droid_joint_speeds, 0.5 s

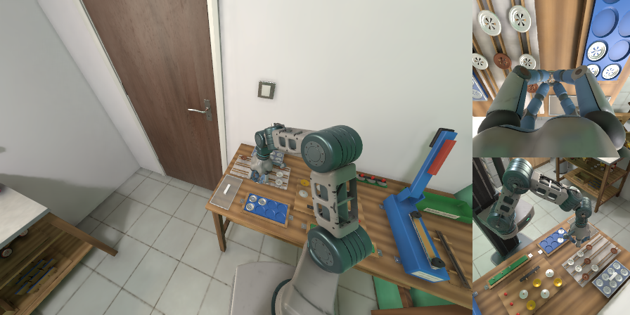R joints 27 -59 25 102 0 53 -90, 546 132 69, 1 0 -100, -53 85 0, 18, tips 0 -18 157, 19 0 157, 0 19 158, -19 0 157. Torso joints 540. Base. Camera 21 175 716, 71 11 -70, 15 -99 0

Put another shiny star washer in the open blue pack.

[0.13, -0.48, -0.50, 0.77, 0.00, -0.27, 0.35, 0.98, 0.000, 0.000, 0.000, 0.000, 0.000, 0.000, 0.000, 0.000, 0.000, 0.000, 0.000, 0.000, 0.000, 0.000, 0.000, 0.000]
